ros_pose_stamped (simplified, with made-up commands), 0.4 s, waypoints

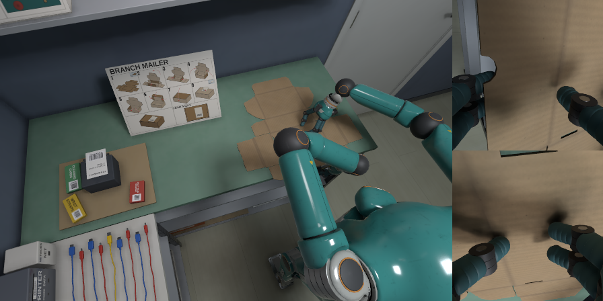R 555 -60 22, -9 48 -87, -99 0 11, 33, tips 0 -24 145, 12 26 146, -12 25 146. L 387 -44 17, 48 0 -88, 88 0 48, 51, tips 0 35 145, 12 -33 147, -12 -33 147. Base. Camera 93 478 959, 43 -15 -89, -30 -95 1
right_pose: {position: {x: 0.5552, y: -0.0604, z: 0.0225}, orientation: {x: -0.673, y: 0.695, z: 0.213, w: 0.139}}
right_gripper: {position: 0.0328}
right_thumb: {thumb_x: 0.0000, thumb_y: -0.0245, thumb_z: 0.1450}
right_index: {index_x: 0.0115, index_y: 0.0259, index_z: 0.1464}
right_middle: {middle_x: -0.0115, middle_y: 0.0249, middle_z: 0.1464}
left_pose: {position: {x: 0.3870, y: -0.0439, z: 0.0172}, orientation: {x: 0.687, y: 0.684, z: 0.175, w: 0.175}}
left_gripper: {position: 0.0510}
left_thumb: {thumb_x: 0.0000, thumb_y: 0.0348, thumb_z: 0.1454}
left_index: {index_x: 0.0115, index_y: -0.0333, index_z: 0.1467}
left_middle: {middle_x: -0.0115, middle_y: -0.0333, middle_z: 0.1467}
base: {forward: 0.0000, left: 0.0000, turn_left: 0.000}

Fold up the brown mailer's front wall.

right_pose: {position: {x: 0.5534, y: -0.0610, z: 0.0135}, orientation: {x: -0.673, y: 0.695, z: 0.217, w: 0.131}}
right_gripper: {position: 0.0393}
right_thumb: {thumb_x: 0.0000, thumb_y: -0.0314, thumb_z: 0.1470}
right_index: {index_x: 0.0115, index_y: 0.0253, index_z: 0.1465}
right_middle: {middle_x: -0.0115, middle_y: 0.0253, middle_z: 0.1465}
left_pose: {position: {x: 0.4022, y: -0.0437, z: 0.0483}, orientation: {x: 0.701, y: 0.697, z: 0.109, w: 0.106}}
left_gripper: {position: 0.0507}
left_thumb: {thumb_x: 0.0000, thumb_y: 0.0349, thumb_z: 0.1453}
left_index: {index_x: 0.0115, index_y: -0.0331, index_z: 0.1467}
left_middle: {middle_x: -0.0115, middle_y: -0.0331, middle_z: 0.1467}
base: {forward: 0.0003, left: 0.0000, turn_left: 0.000}
